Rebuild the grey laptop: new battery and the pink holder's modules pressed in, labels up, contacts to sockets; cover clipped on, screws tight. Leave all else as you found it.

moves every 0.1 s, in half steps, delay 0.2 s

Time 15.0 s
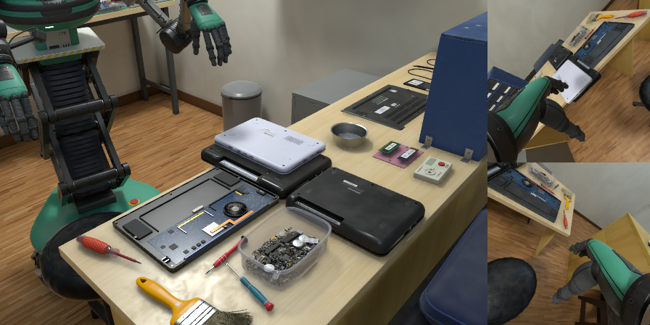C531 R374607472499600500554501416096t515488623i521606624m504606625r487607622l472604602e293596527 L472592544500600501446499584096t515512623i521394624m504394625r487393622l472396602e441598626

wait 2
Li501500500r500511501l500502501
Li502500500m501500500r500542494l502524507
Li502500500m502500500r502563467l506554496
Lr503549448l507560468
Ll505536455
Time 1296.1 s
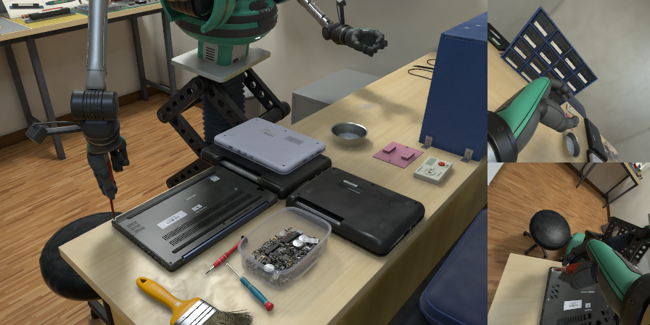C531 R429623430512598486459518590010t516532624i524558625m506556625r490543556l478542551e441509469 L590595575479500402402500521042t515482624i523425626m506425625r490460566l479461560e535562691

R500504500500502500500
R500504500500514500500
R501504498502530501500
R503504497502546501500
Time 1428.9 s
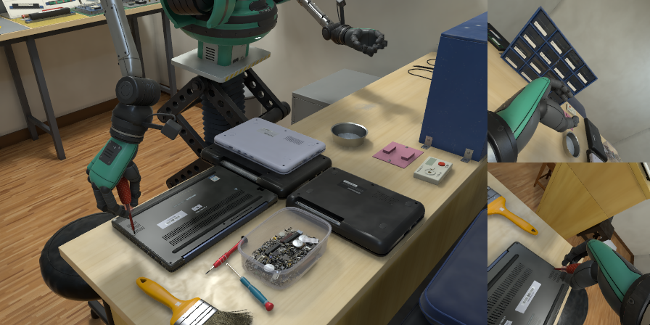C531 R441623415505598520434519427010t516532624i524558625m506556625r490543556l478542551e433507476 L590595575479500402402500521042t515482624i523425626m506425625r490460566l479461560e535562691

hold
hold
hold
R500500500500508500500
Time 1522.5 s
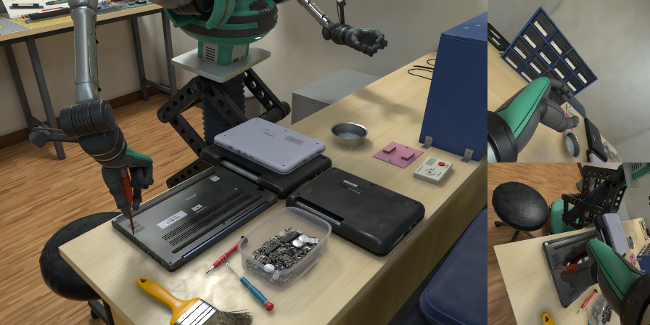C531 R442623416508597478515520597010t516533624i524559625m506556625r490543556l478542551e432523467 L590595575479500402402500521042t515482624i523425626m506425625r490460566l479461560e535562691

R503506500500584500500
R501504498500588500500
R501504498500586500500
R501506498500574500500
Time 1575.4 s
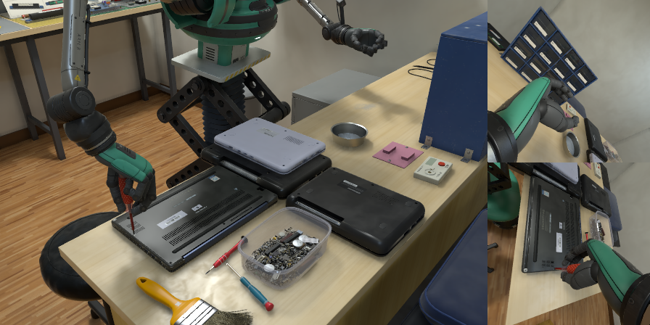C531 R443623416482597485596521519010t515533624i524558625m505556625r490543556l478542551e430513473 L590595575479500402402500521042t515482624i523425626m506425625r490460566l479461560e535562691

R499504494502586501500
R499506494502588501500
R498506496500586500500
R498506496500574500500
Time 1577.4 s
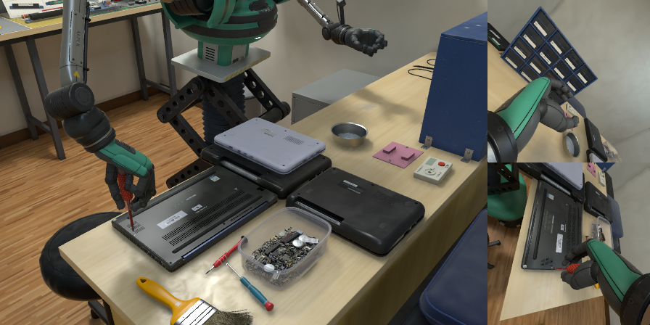C531 R443621415485597480589522541010t515533624i524558625m506557625r490543556l478542551e430513473 L590594575478500402402500522042t515482624i523425626m506425625r490460566l479461560e535562691

R494500501499388502500
R494500501499390502500
R494498498500390500500
R495498496500388500500
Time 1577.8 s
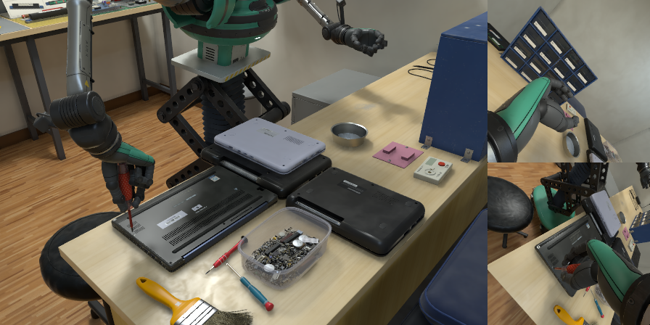C531 R442621416504597476531522592010t515533624i524558625m507557625r490543556l478542551e431519469 L590594575479500402402500521042t515482624i523425626m506425625r490460566l479461560e535562691

R495500496499388502500
R497500497499390502500
R498500496499390502500
R498498496499390502500
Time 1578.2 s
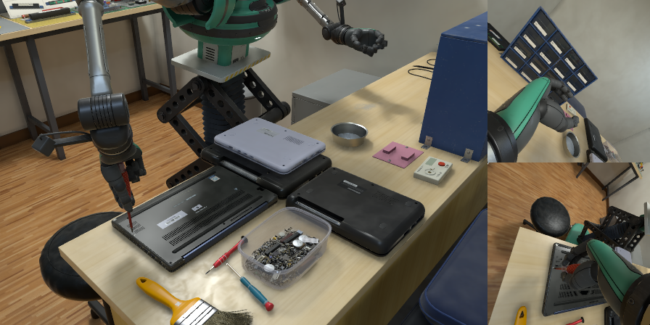C531 R441621416520597486454522586010t515533624i524558625m507557625r490543556l478542551e433520468 L590594575479500402402500521042t515482624i523425626m506425625r490460566l479461560e535562691

R499500494499388502500
R501500496499388502500
R503500497500390500500
R503500497500390500500
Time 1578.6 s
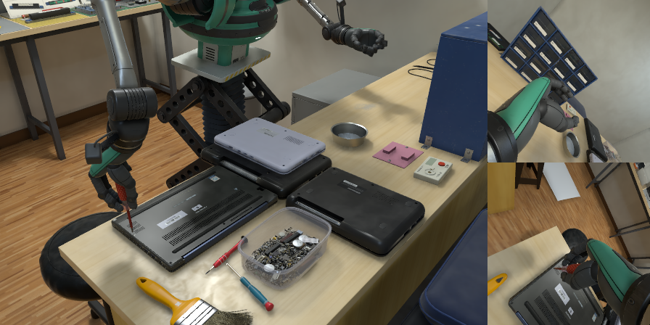C531 R441621415523597505406521526010t515533624i524558625m507557625r490543556l478542551e434515469 L590594575479500402402500521042t515482624i523425626m506425625r490460566l479461560e535562691

R504500498498390499500
R506500499498398499500
R503500500497434500500t502517495
hold
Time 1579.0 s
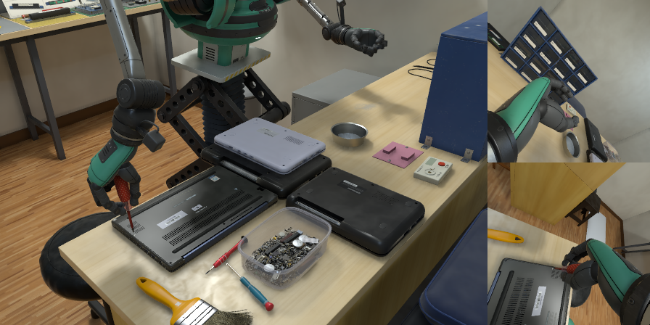C531 R441621415512597521417521449010t515533624i524558625m507557625r490543556l478542551e433509474 L590595575479500402402500521042t515482624i523425626m506425625r490460566l479461560e535562691

R500500500500498500500
hold
hold
R500504500t503519493i497489496m499494497
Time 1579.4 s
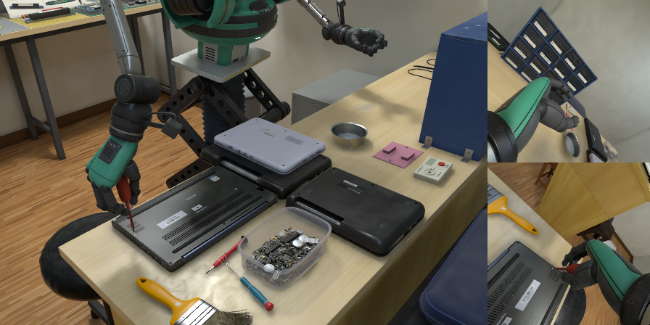C531 R441622415505597523435521427010t516533624i524558625m507557625r490543556l478542551e433507476 L590595575479500402402500521042t515482624i523425626m506425625r490460566l479461560e535562691

R500506500t503520493i497488496
R500508500t503521492
R500506500m500493497
hold
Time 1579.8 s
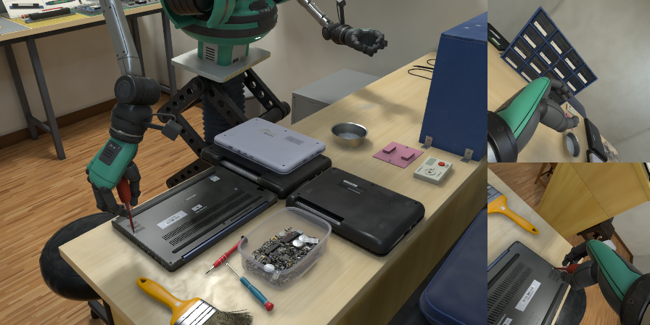C531 R441622415505597524434521427010t516533624i524559625m506557625r490543556l478542551e433507476 L590595575479500402402500521042t515482624i523425626m506425625r490460566l479461560e535562691

hold
R499502502500506500500
R499506502500514500500
R500508500500516500500
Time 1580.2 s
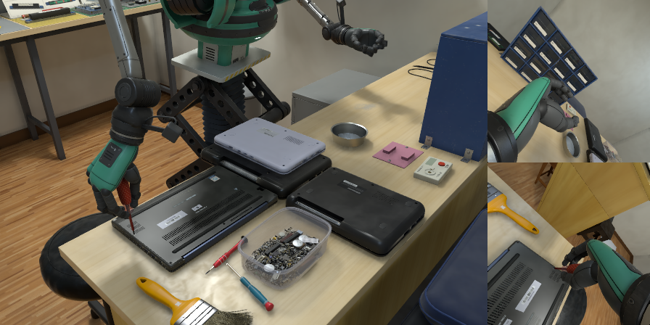C531 R441623415505597524434521428009t516533624i524559626m506556625r490543556l478542551e433508475 L590595575479500402402500521042t515482624i523425626m506425625r490460566l479461560e535562691

R500510500500516500500
hold
hold
hold
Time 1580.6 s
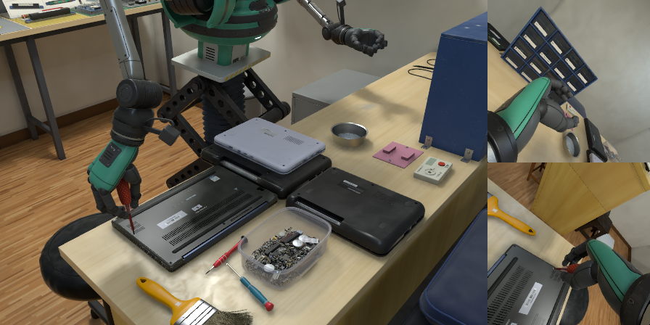C531 R441623415507597522427520434009t516533624i524558625m506556625r490543556l478542551e433509474 L590595575479500402402500521042t515482624i523425626m506425625r490460566l479461560e535562691

R500510503503512500500
R500510503503522500500
R500510503500526500500
R500510503500524500500
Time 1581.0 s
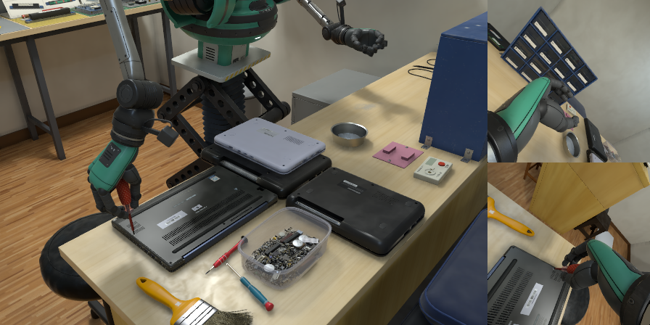C531 R441623415508597522424521438009t516533624i524558625m506556625r490543556l478542551e433509474 L590595575479500402402500521042t515482624i523425626m506425625r490460566l479461560e535562691

R500510503503516500500
hold
hold
R499510502500512500500
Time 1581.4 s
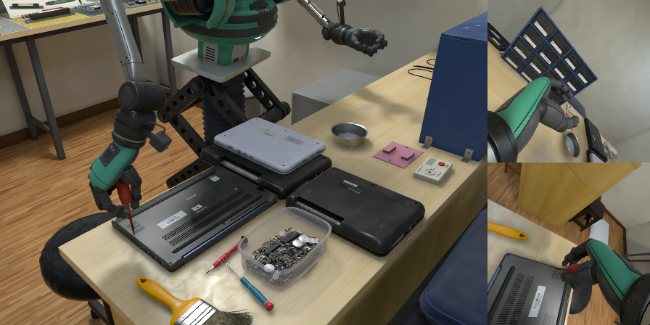C531 R441623415512597521416521451009t516533624i524558625m506556625r490543556l478542551e433510473 L590595575479500402402500521042t515482624i523425626m506425625r490460566l479461560e535562691

R499510502500522500500
R499512502501526498500
R499512502503524500500
R500510500502516501500t502521493m500495498
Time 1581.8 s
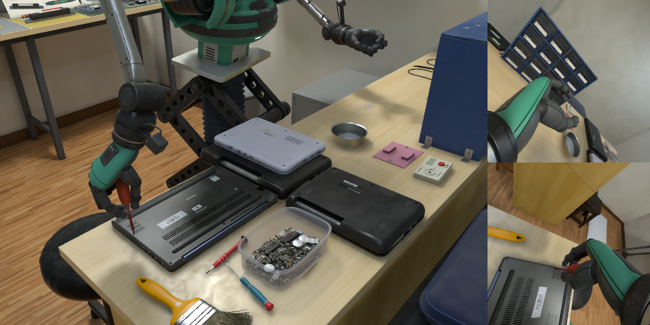C531 R441623415513597519412520457009t516533624i524558625m506556625r490543556l478542551e434511472 L590595575479500402402500521042t515482624i523425626m506425625r490460566l479461560e535562691

hold
hold
hold
R500512503501510498500
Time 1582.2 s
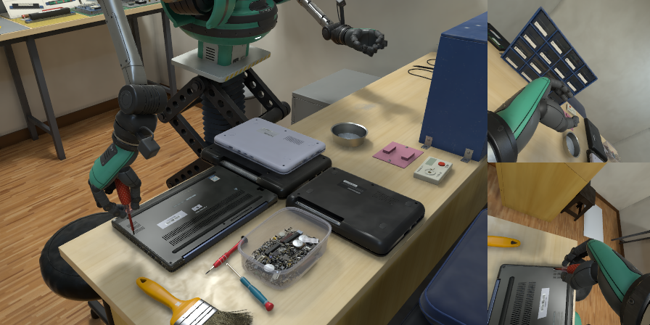C531 R441623415515597518407520468010t515532624i524558625m506556625r490543556l478542551e434512472 L590595575479500402402500521042t515482624i523425626m506425625r490460566l479461560e535562691

R500512503501522498500
R500512503500526500500
R500512503502524501500
R500512503503516500500
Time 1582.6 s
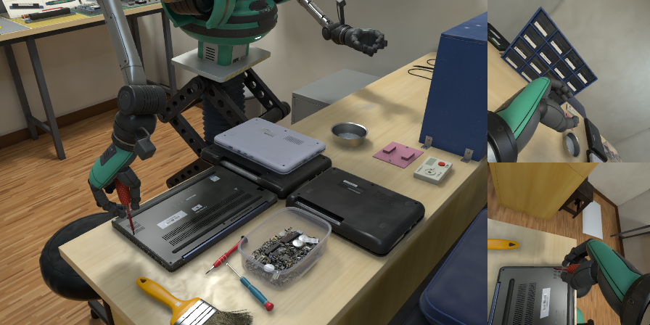C531 R441623415517597517405521475009t515533624i524558625m506556625r490543556l478542551e434513471 L590595575479500402402500521042t515482624i523425626m506425625r490460566l479461560e535562691

hold
hold
hold
R500510503500510500500
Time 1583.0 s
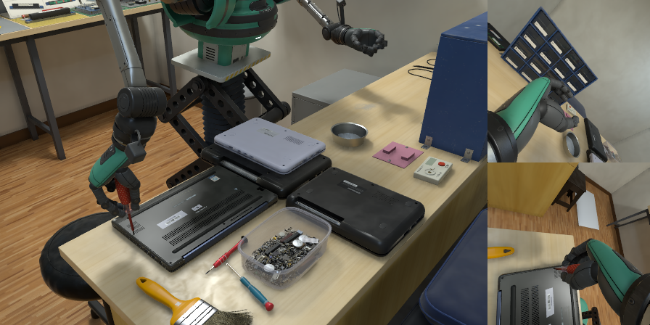C531 R441623415519597515403521486009t515532624i524558625m506556625r490543556l478542551e434514470 L590595575479500402402500521042t515482624i523425626m506425625r490460566l479461560e535562691

R500510503500522500500
R500510503503526500500
R500510503503524500500
R502510501503516500500
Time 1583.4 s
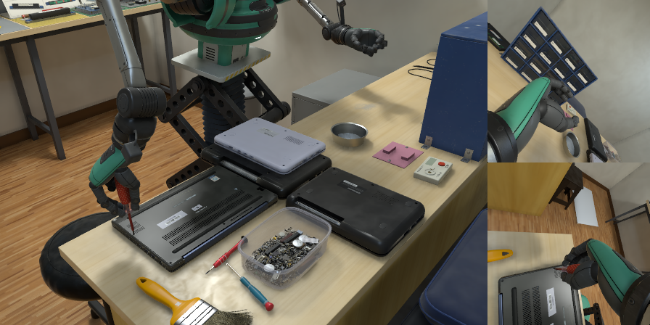C531 R441623415520597513402521493009t515532624i524558625m506556625r490543556l478542551e434514470 L590595575479500402402500521042t515482624i523425626m506425625r490460566l479461560e535562691

hold
hold
R499510502500510500500
R499510502500522500500
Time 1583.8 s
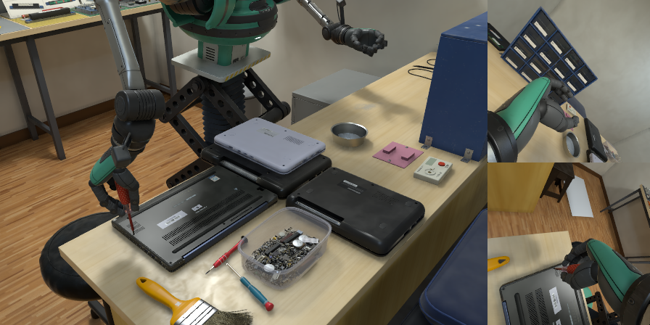C531 R441623415521597511402521505009t515533624i524558625m506556625r490543556l478542551e434516469 L590595575479500402402500521042t515482624i523425626m506425625r490460566l479461560e535562691

R500510503500526500500
R500510503503524500500
R499510502503516500500
R500510500
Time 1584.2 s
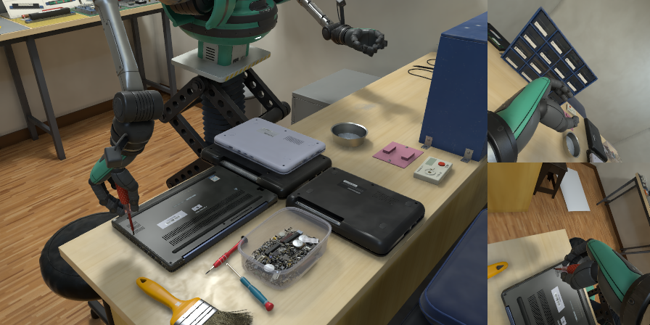C531 R441623415522597508404521517010t515532624i524558625m506556625r490543556l478542551e434516469 L590595575479500402402500521042t515482624i523425626m506425625r490460566l479461560e535562691

hold
hold
R500510503500510500500
R500512503500522500500
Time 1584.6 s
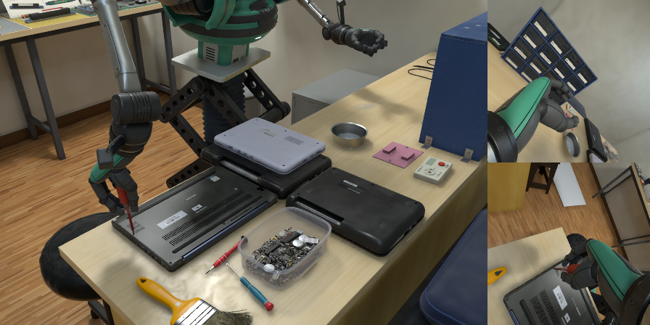C531 R441623415523597507405521524010t515532624i524558625m506556625r490543556l478542551e434517469 L590595575479500402402500521042t515482624i523425626m506425625r490460566l479461560e535562691

R500512503502526501500
R500512503503524500500
R500512503503516500500
hold
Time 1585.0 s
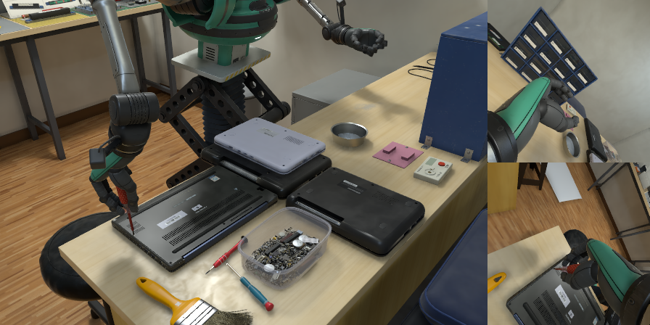C531 R441623416523597503409521535010t515532624i524558625m506556625r490543556l478542551e434518468 L590595575479500402402500521042t515482624i523425626m506425625r490460566l479461560e535562691

hold
R502512501500512500500
R500512503500522500500
R500512503503526500500
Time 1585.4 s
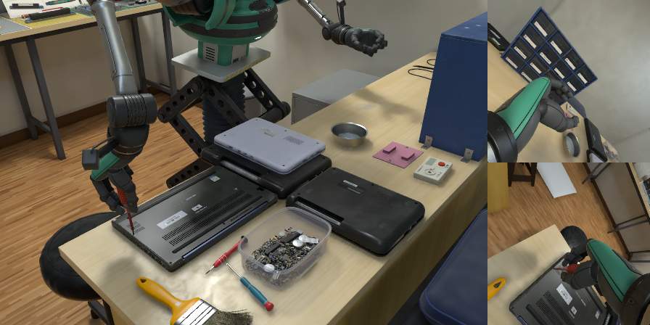C531 R441623416524597502411521541010t515532624i524558625m506556625r490543556l478542551e434519468 L590595575479500402402500521042t515482624i523425626m506425625r490460566l479461560e535562691

R502510501503524500500
R502510501503516500500
hold
hold
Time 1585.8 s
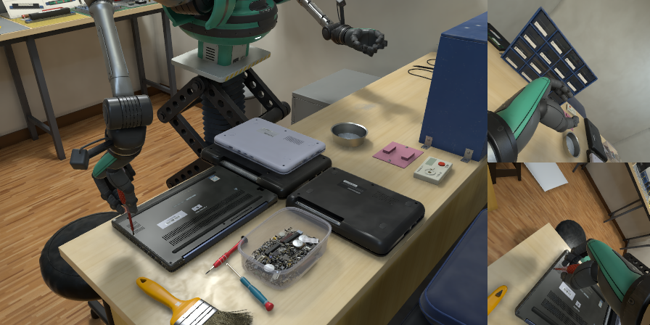C531 R441623416524597498419521555010t515532624i524558625m506556625r490543556l478542551e434520467 L590595575479500402402500521042t515482624i523425626m506425625r490460566l479461560e535562691

R500512503500510500500
R500512503500520500500
R500512503501526498500
R502512501503526500500
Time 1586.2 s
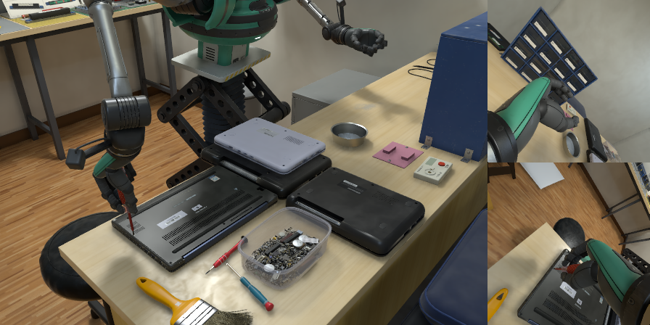C531 R441623416523597497422521560010t515532624i524558625m506556625r490543556l478542551e434520467 L590595575479500402402500521042t515482624i523425626m506425625r490460566l479461560e535562691

R502512501503516500500
hold
hold
R502510501500512500500
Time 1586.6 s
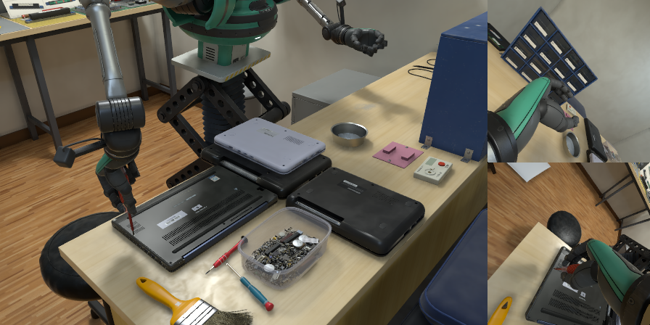C531 R441623416523597493433521571010t515532624i524558625m506556625r490543556l478542551e433521467 L590595575479500402402500521042t515482624i523425626m506425625r490460566l479461560e535562691

R500510503503522500500
R500510500503526500500
R502510501503524500500
R500510503500516500500
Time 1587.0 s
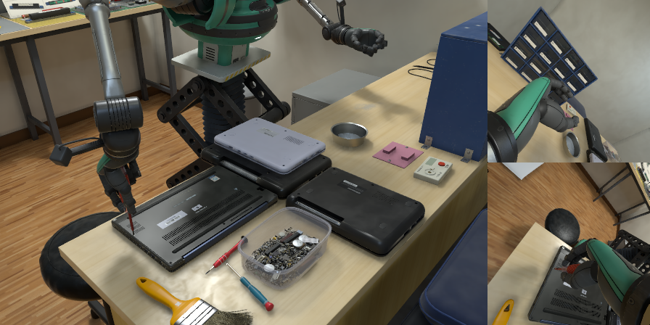C531 R441623416522597491439521576010t515532624i524558625m506556625r490543556l478542551e433521467 L590595575479500402402500521042t515482624i523425626m506425625r490460566l479461560e535562691

hold
R500510500
R500510500503500500500
hold
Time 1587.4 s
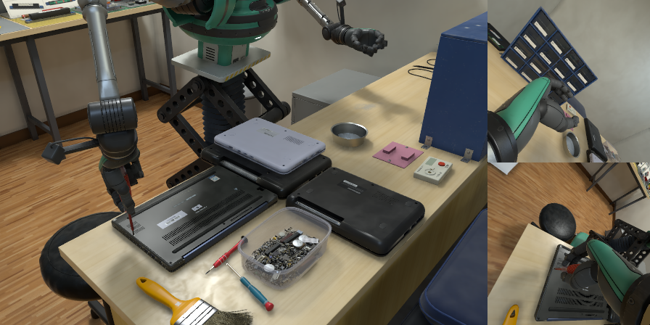C531 R441623416521597488448521583010t515532624i524558625m506556625r490543556l478542551e433522467 L590595575479500402402500521042t515482624i523425626m506425625r490460566l479461560e535562691

hold
R500510500500510500500
R502510501500522500500
R502510501503526500500
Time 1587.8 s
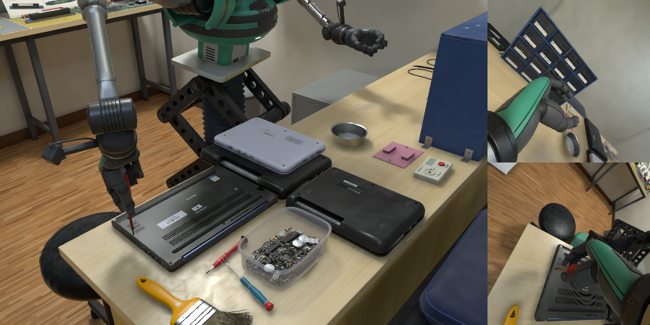C531 R441623416521597489448521583010t515532624i524558625m506556625r490543556l478542551e433522467 L590595575479500402402500521042t515482624i523425626m506425625r490460566l479461560e535562691

R500510500503524500500
R500510500502516501500
hold
hold
